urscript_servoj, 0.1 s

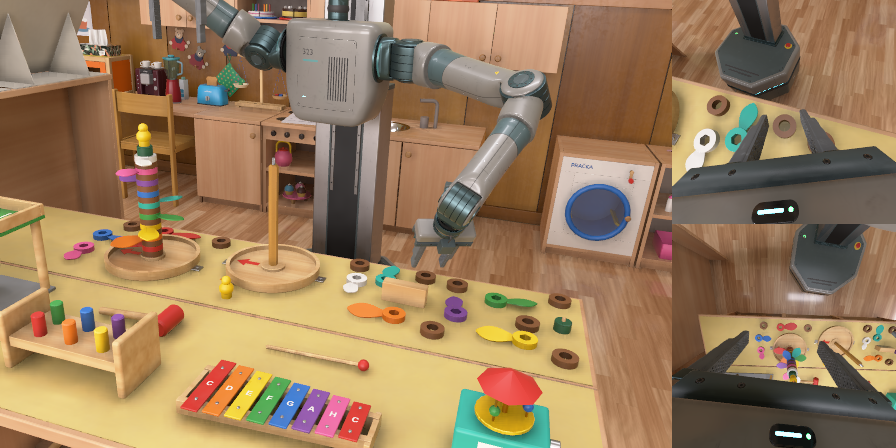R joints 146 50 -112 113 -50 98 -121, 442 -277 525, 0 0 -100, 0 100 0, 128. L joints 87 59 -122 80 123 -82 40, 452 442 52, -53 -31 -79, -50 86 0, 59. Torso joints 523. Base. Camera 1710 724 639, -86 -36 -37, -40 91 4
servoj([2.5436, 0.8737, -1.9508, 1.9773, -0.8723, 1.7088, -2.1082]) # right
rq_move(0) # right
servoj([1.5123, 1.0250, -2.1263, 1.4049, 2.1546, -1.4390, 0.7018]) # left
rq_move(138) # left
set_torso([0.523])
set_base([0.000, 0.000, 0.0000])

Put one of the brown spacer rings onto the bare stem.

servoj([2.5407, 0.8722, -1.9614, 1.9743, -0.8705, 1.7047, -2.0803]) # right
servoj([1.5018, 1.0119, -2.1386, 1.3921, 2.1619, -1.4215, 0.6913]) # left
set_base([0.000, 0.000, -0.0004])
